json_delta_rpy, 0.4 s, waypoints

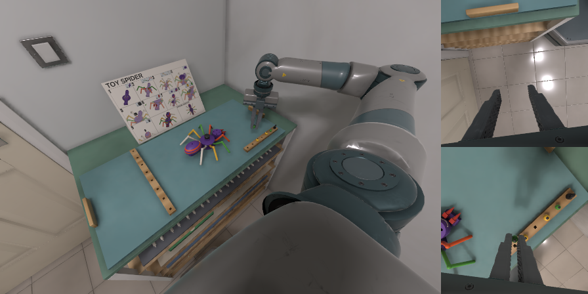R 439 -518 908, 0 0 -100, -78 -63 0, 11. L 510 362 928, 0 -1 -100, -100 -6 0, 50. Base. Head -39 49. Camera 114 -50 1388, 51 -41 -76, -63 -78 0

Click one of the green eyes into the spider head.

{"right": {"position": {"x": 94.2, "y": 117.7, "z": -1.1}, "rotation": {"roll": 0.3, "pitch": 0.1, "yaw": 20.8}, "grip": 0.00}, "left": {"position": {"x": 0.3, "y": 0.4, "z": -0.3}}, "head": {"pan": 0.1, "tilt": 0.0}}
